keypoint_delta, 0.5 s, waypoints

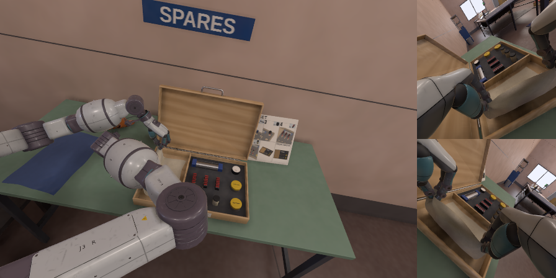R -192 781 557, 0 100 0, 100 0 8, 0, tips 23 48 153, 30 63 155, 7 59 153. L -166 781 767, 0 100 -1, -99 0 13, 0, tips 17 -59 149, 31 -66 154, 5 -71 155. Base. Camera 928, 9 67 74, 99 -13 0

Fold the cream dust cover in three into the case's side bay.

R499500501496500500505500500t504539482i497472486m500492495 L500500500t509474487i497522489m501515493 B500500500
